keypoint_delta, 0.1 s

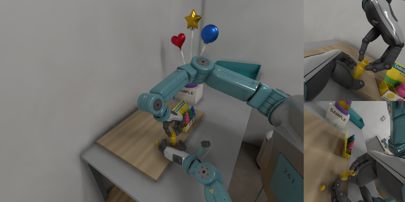R 57 459 492, -2 100 0, 88 1 48, 16, tips 14 31 124, 24 61 125, 6 62 126. L 56 508 484, 7 33 94, 100 0 -8, 52, tips 15 -13 124, 21 -80 126, 4 -80 126. Base. Camera 555, -4 51 86, 100 7 0

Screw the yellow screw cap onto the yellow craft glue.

R498501504515500499490500485t502511496i499495499m500494498 L500500500491501501507501500t500494500i500506500m500506500
